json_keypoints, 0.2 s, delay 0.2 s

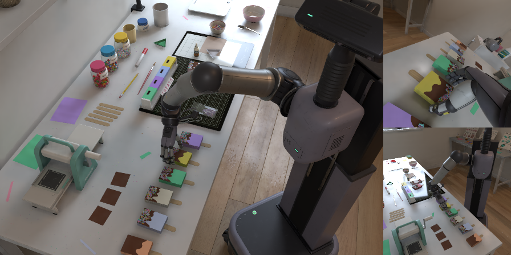R 407 -264 26, -17 19 -97, 75 67 0, 68, tips 13 -1 104, 18 80 105, 3 80 105, -10 80 102. Base. Camera 712 510 1122, -28 -59 -75, -90 43 -1
{"arm": {"points": [427.4, -287.2, 141.6, 374.2, -293.5, 25.6, 439.8, -234.9, 25.7], "thumb": [12.6, -0.7, 104.3], "index": [17.6, 79.6, 105.1], "middle": [3.4, 80.0, 105.2], "ring": [-10.4, 80.4, 102.2]}, "base": [0.0, 0.0, 0.000]}

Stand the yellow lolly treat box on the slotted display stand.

{"arm": {"points": [426.0, -285.8, 135.5, 373.0, -292.0, 19.4, 438.5, -233.6, 19.5], "thumb": [12.7, -0.8, 104.1], "index": [17.6, 79.3, 105.1], "middle": [3.4, 80.1, 105.2], "ring": [-10.5, 80.8, 102.3]}, "base": [0.1, 0.0, 0.000]}
